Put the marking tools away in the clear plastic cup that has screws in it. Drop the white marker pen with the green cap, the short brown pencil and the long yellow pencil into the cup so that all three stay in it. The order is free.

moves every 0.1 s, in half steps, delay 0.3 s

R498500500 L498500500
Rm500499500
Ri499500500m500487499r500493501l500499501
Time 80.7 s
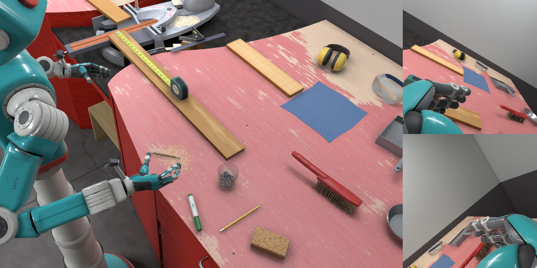C549 R486679390541503591591498459063t510492581i514569582m503570583r492570580l481569568e405684351 L431695480582511444445487418063t510508581i514431582m503430583r492430580l481431568e350698454

Rt500500499i497500499m500471490r500472496l501484505
Rt500499498i496500498m501463475r501460481l504464497
Ri497500498m501473471r502466465l505459479
Rt500499499r502483468l503474470
Rr501496481l501492475
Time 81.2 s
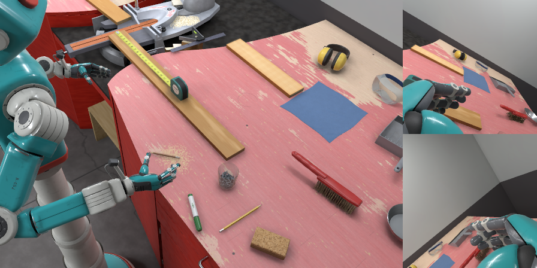C549 R486679389541503591591498459056t510493581i512569582m502549578r492552580l482560571e405684351 L431695480582511444445487418063t510508581i514431582m503430583r492430580l481431568e350698453

Rm501499495r500500494l500500490
hold
R500500500l500500499 L500502500
R500506500m500500499e500510502 L500508500e497506505
R498516500e501522504 L500516500e495514507
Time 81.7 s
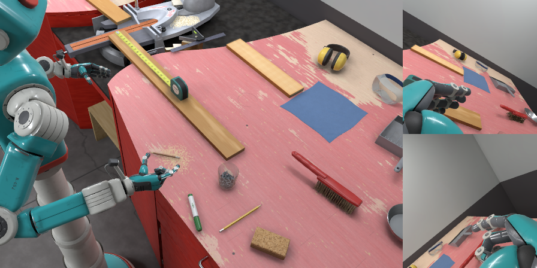C549 R486679389541503591591498459047t510492580i510569580m504529550r493526544l486525542e404684351 L431695480582511444445487418063t510508581i514431582m503430583r492430580l481431568e350698453

R498526500l500500499e498530502 L498524502e495524507
R498532500e500536502 L498532502e495530507
R500540500l501500499e500540502 L498540500e495536507
R500548500e500542500 L498548500e495538505
R498554500e498542500 L500554500e495538505
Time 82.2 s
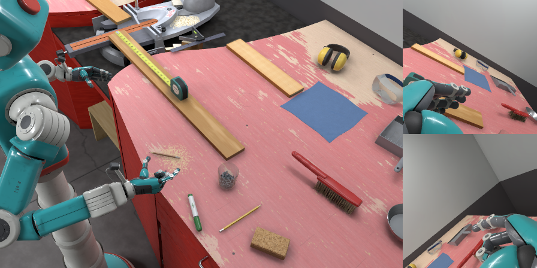C549 R486683390541503591591498459047t510492580i510569580m504529549r493526544l486525540e404688352 L431699480582511444445487418063t510508581i514431582m503430583r492430580l481431568e350701455

R498548500e498542502 L500548500e497538505
R498542500e498542502 L498542500e496538503
R500540500e500542502 L498540500e496538503
R500540500e500542502 L500542500e499538504
R500538500e500542502 L500540500e499538504
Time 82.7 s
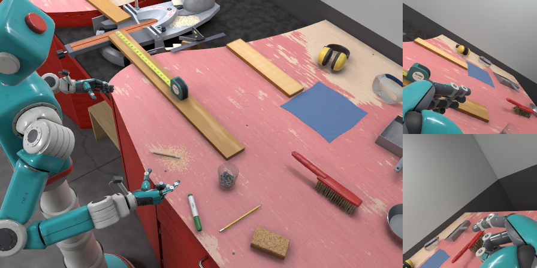C549 R486696390541503591591498459047t510492580i510569580m504529549r493526544l486525540e404699352 L431712480582511444445487418063t510508581i514431582m503430583r492430580l481431568e348711456

R498540500e498542502 L498540500e498538502
R498540500e498542502 L498540500e498538502
R498540500e498542502 L498538500e498538502
R500538500e500542502 L500538500e499538504
R500542500e499544504 L500542500e499538504
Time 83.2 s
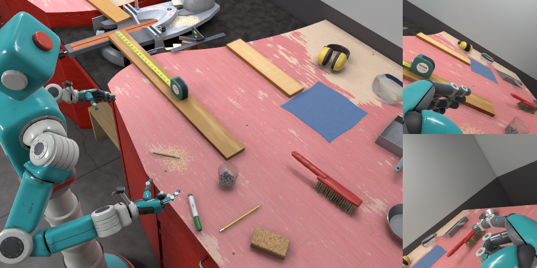C549 R486707390541503591591498459047t510492580i510569580m504529549r493526544l486525540e404710353 L431723480582511444445487418063t510508581i514431582m503430583r492430580l481431568e348721457

R498542500e499544504 L500542500e498538502
R498540498e498542502 L498540500e496538503
R500540498e499544504 L498542500e496538503
R500540500e501544504 L498540500e498538502
R498538500e500542502 L500538500e498538502
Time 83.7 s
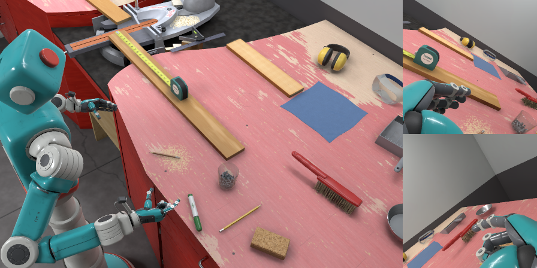C549 R486718390541503591591498459047t510492580i510569580m504529549r493526544l486525540e404722354 L431734480582511443445487418063t510508581i514431582m503430583r492430580l481431568e347732458

R498540500e499542504 L500540500e499540504
R500542500e499546506 L500542500e498540502
R500540500e501544504 L498540500e498538502
R498538500e498542502 L498538500e496538503
R498540500e499544504 L498540500e497538505
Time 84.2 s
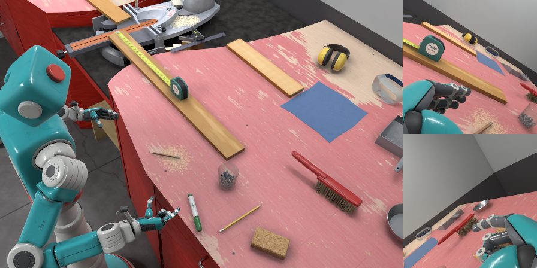C549 R486730390541503591591498459047t510492580i510569580m504529549r493526544l486525540e404736355 L431746480582511444445487418063t510508581i514431582m503430583r492430580l481431568e347744459

R498542500e499546506 L500542498e499540504
R500544498e499546506 L500544498e499540504
R500542498e499546506 L500542500e499540504
R500542500e499546506 L498542500e497538505
R498540500e499546506 L498540500e497538505
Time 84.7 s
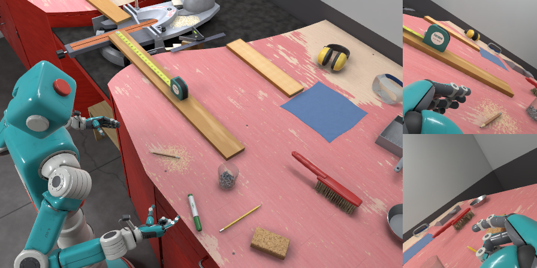C549 R486741390541503591591498459047t510492580i510569580m504529549r493526544l486525540e403748356 L431757480582511444445487418063t510508581i514431582m503430583r492430580l481431568e346754460

R498534500e500542502 L498534500e497538505
R498526500e500536500 L500526500e499534504
R498518498e500526502 L500518498e499522504
R500510498e501516504 L500510498e497508505
hold
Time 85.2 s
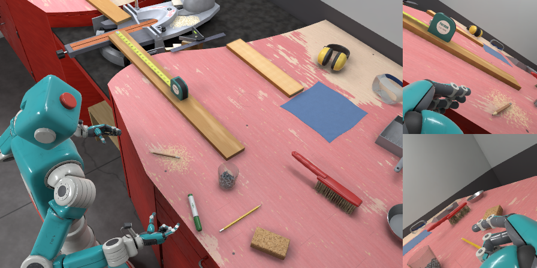C549 R486750390541503591591498459047t510492580i510569580m504529549r493526544l486525540e403757358 L431767480582511444445487418063t510508581i514431582m503430583r492430580l481431568e345763461

hold
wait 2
R499500504495496497500t500506497i500492495 L498500500
R499500508491492494500t500512492i500489492
R500502514484488491500i500490493
R499502518478484488500t499510495i500491497
